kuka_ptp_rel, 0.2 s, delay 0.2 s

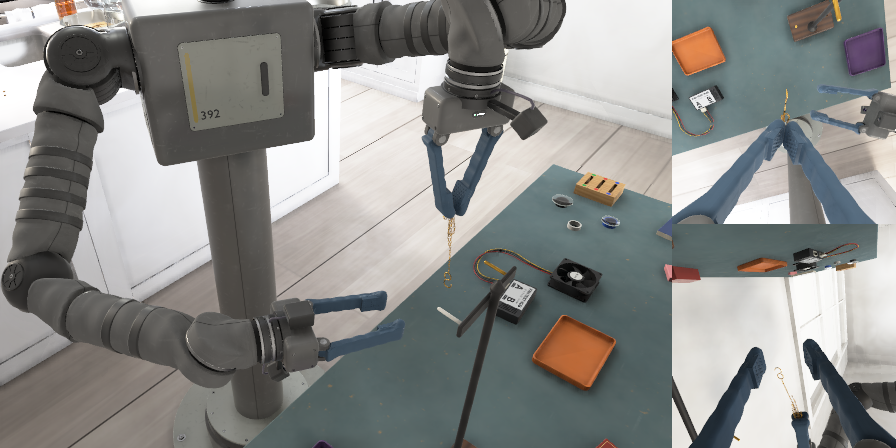R joints 42 25 -54 87 -69 50 91, 547 94 171, 5 100 -7, -100 5 0, 46. L joints 108 36 -87 89 -122 129 8, 548 179 347, 0 0 -100, -2 -100 0, 0. Camera 1043 -197 746, -75 32 -58, 38 92 1

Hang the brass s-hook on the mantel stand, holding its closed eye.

R: PTP_REL {A1 -0.29, A2 -0.44, A3 0.21, A4 -0.43, A5 0.31, A6 0.12, A7 -0.87}
L: PTP_REL {A1 0.57, A2 -0.24, A3 -0.16, A4 -0.42, A5 0.14, A6 0.42, A7 -0.38}
